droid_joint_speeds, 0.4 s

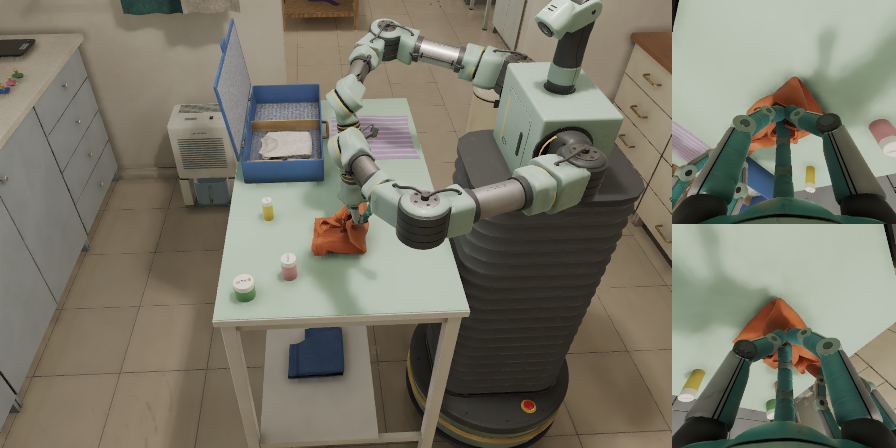R joints 101 26 -104 97 136 -88 -12, 471 -66 975, -15 16 -98, -24 95 19, 4, tips 0 -5 148, 9 7 148, -10 8 148. L joints 92 26 -92 97 133 -99 -4, 472 63 967, -15 -15 -98, 23 96 -19, 1, tips 0 8 147, 5 -3 147, -10 -7 148. Torso joints 377. Base. Camera 573 1094 1855, -3 -75 -66, -100 4 -1

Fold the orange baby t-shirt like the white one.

[-0.19, -0.23, 0.02, -0.77, 0.30, -0.31, -0.38, 1.00, 0.000, 0.000, 0.000, 0.000, 0.000, 0.000, 0.000, 0.000, 0.000, -0.12, -0.23, 0.01, -0.76, 0.24, -0.23, -0.40, 1.00, 0.000, 0.000, 0.000, 0.000, 0.000, 0.000, 0.000, 0.000, 0.000, 0.000, 0.000, 0.000, 0.000]
